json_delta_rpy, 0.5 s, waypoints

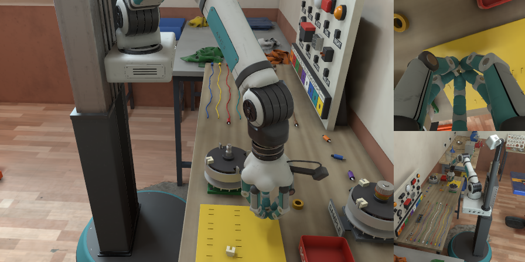R 390 -559 56, 10 1 -99, -97 -23 -10, 10, tips 0 -15 146, 14 -4 146, 6 10 146, -6 10 146, -14 -4 146. Base. Camera 235 -1089 565, 1 86 -51, 100 -1 0

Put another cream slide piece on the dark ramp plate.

{"arm": {"position": {"x": -21.4, "y": 43.2, "z": 40.9}, "rotation": {"roll": 0.5, "pitch": 1.6, "yaw": 50.5}, "grip": 0.00, "thumb": {"thumb_x": 0.0, "thumb_y": 12.7, "thumb_z": -7.2}, "index": {"index_x": -17.0, "index_y": 3.0, "index_z": -10.0}, "middle": {"middle_x": -7.0, "middle_y": -14.0, "middle_z": -9.0}, "ring": {"ring_x": 7.0, "ring_y": -14.0, "ring_z": -9.0}, "little": {"little_x": 17.0, "little_y": 3.0, "little_z": -11.0}}}
